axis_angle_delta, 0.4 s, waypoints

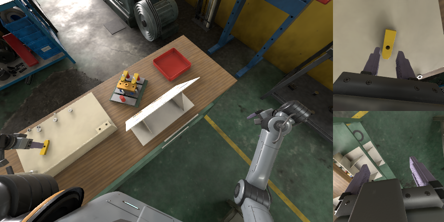R 542 -360 126, 0 0 -100, -74 -67 0, 94. L 20 705 70, 0 0 -100, -35 94 0, 38. Base. Camera 212 20 775, 34 13 -93, 37 -93 0

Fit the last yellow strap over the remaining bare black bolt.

left position: 0.1 -0.1 -4.5; rotation: 0.59 0.77 0.23 0.1
base: 0.0 0.0 0.0
